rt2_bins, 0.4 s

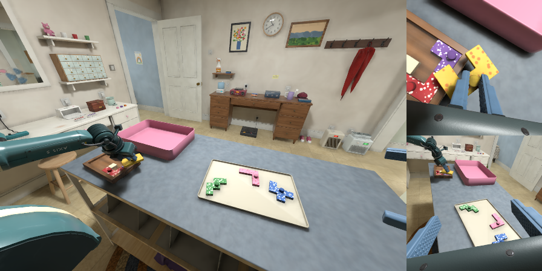R 363 -176 324, 39 88 -28, 88 -28 38, 110. L 442 542 90, 49 15 -86, 31 -95 0, 16. Base. Camera 113 36 487, 80 35 -48, 40 -92 0

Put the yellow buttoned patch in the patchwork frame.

0 128 128 128 128 128 128 0 115 205 127 130 127 174 240 128 128 128
